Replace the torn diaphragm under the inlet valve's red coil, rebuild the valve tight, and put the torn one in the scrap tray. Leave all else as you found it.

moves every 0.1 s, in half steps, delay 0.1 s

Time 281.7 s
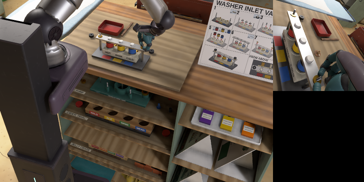C543 R516717554493600498462499593006t518532606i518561608m507545563r490543556l478542551e484594525

Rt501499500i500501500r500499501l500499501
Rt501496501i500503500
Rt500494501i500505500
Rt499496500i499505500m500499504r500499502l501499502
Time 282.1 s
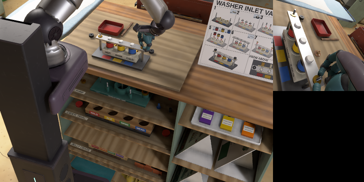C543 R516717554493600498462499593011t518528607i518563608m507545563r490542557l478541552e484594525

Rm500499507r500499504l501498503
Rm500498507l501499505
R498494499t500499500i500502500m500500506r500499506
R498470499m500500504l501499503
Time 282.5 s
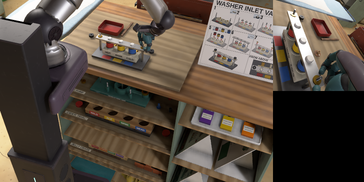C543 R516717554493600498462499593014t517526607i517567608m507543571r490540561l478539556e484594525

R498446499m500501503r500500504l501499502
R498446499r500500502l500500502
hold
Rr500500501
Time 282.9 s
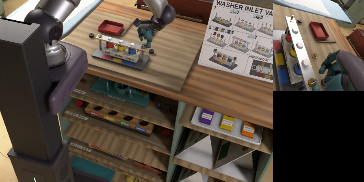C543 R515710554493600498462499593015t517526607i517568608m507544574r490540565l478539559e481589523

hold
Rl501500501
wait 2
Rt500497504i499504506m499500505
Rt500488513i500516515m499503522
